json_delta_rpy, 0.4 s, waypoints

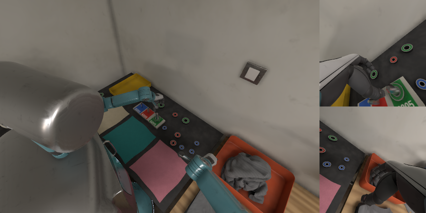R 470 -170 177, 0 0 -100, 100 0 0, 60, tips 15 9 124, 21 84 125, 4 84 125. L 515 299 129, 0 0 -100, -94 -35 0, 65, tips 15 -7 124, 22 -87 125, 4 -87 125. Base. Camera 156 -252 903, 36 54 -76, 84 -55 1

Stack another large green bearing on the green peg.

{"right": {"position": {"x": 0.1, "y": 0.2, "z": -0.1}, "thumb": {"thumb_x": -0.4, "thumb_y": -0.5, "thumb_z": -0.1}, "index": {"index_x": 0.0, "index_y": -0.3, "index_z": -0.2}, "middle": {"middle_x": 0.0, "middle_y": -0.2, "middle_z": 0.0}}, "left": {"position": {"x": 67.7, "y": 68.3, "z": -21.9}, "rotation": {"roll": 0.0, "pitch": -0.1, "yaw": -2.3}, "grip": 0.69, "thumb": {"thumb_x": 0.1, "thumb_y": 0.5, "thumb_z": 0.0}, "index": {"index_x": 0.0, "index_y": -0.3, "index_z": 0.0}, "middle": {"middle_x": 0.0, "middle_y": -0.3, "middle_z": 0.0}}, "base": {"forward": -0.1, "left": 0.0, "turn_left": 0.0}}
